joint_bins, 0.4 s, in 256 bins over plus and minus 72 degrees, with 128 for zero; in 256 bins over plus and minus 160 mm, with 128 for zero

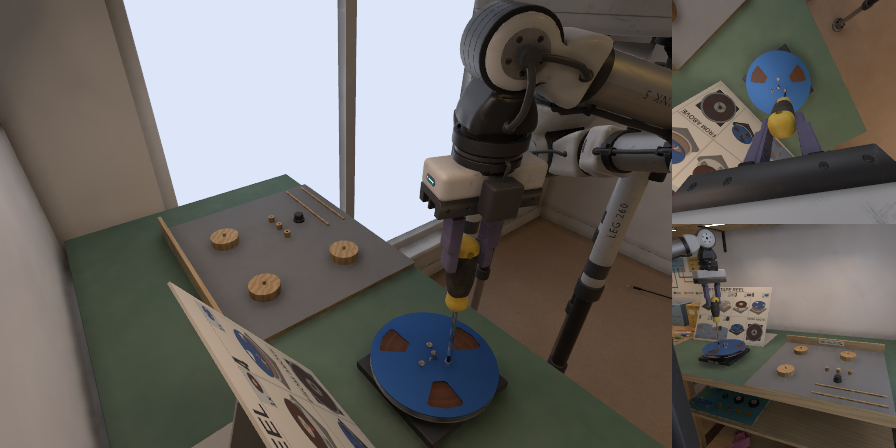R joints -55 110 69 98 67 107 79, 700 17 237, -1 0 -100, -78 63 1, 31. Torso joints 548. Camera 1074 124 520, -66 -52 -55, -61 79 -1

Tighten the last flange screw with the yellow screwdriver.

127 129 128 129 127 127 211 50 127
